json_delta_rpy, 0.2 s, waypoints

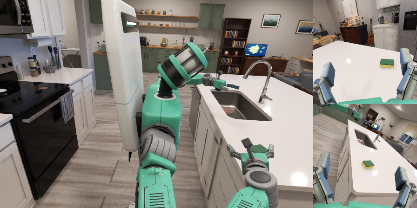R 355 -214 238, 28 96 -7, 93 -25 26, 116. L 493 375 276, 64 -77 -5, -77 -64 6, 116. Base. Camera 26 -778 624, -3 92 -39, 100 5 4

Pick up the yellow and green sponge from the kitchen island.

{"right": {"position": {"x": 0.1, "y": -0.2, "z": -0.1}, "rotation": {"roll": 0.0, "pitch": -0.1, "yaw": 0.0}}, "left": {"position": {"x": 23.2, "y": -12.3, "z": 18.2}, "rotation": {"roll": -3.2, "pitch": 0.3, "yaw": 2.0}}}
